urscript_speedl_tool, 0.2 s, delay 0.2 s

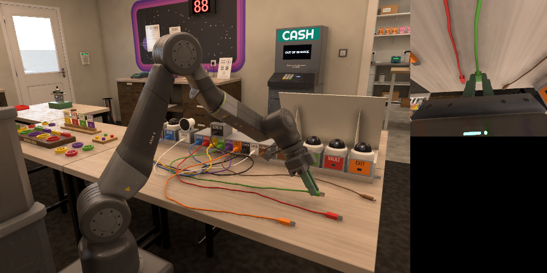R 311 405 747, 43 87 -24, 50 0 87, 14. Base. Camera 453, -1 29 96, 100 3 0

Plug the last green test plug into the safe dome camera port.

speedl(in_tool([-0.007, 0.114, -0.056, -0.51, 0.00, -0.90]), a=5)
rq_move(255)
set_base([0.000, 0.000, 0.00])
